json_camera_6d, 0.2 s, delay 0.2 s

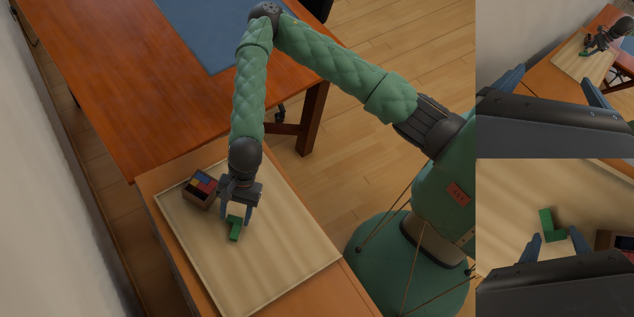R -8 159 1269, -13 81 57, -96 -25 14, 55. L 206 356 841, -72 -4 69, 48 -74 46, 110. Camera 1216, 0 -51 -86
{"right": {"position": [-0.008, 0.159, 1.269], "rotation": [-0.254, 0.533, -0.807, -0.959, -0.247, 0.139], "gripper": 0.055}, "left": {"position": [0.206, 0.356, 0.841], "rotation": [-0.493, -0.667, -0.559, 0.484, -0.744, 0.461], "gripper": 0.110}}

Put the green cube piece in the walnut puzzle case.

{"right": {"position": [-0.001, 0.143, 1.231], "rotation": [0.061, 0.678, -0.733, -0.976, -0.114, -0.187], "gripper": 0.055}, "left": {"position": [0.207, 0.356, 0.841], "rotation": [-0.492, -0.667, -0.560, 0.484, -0.744, 0.461], "gripper": 0.110}}
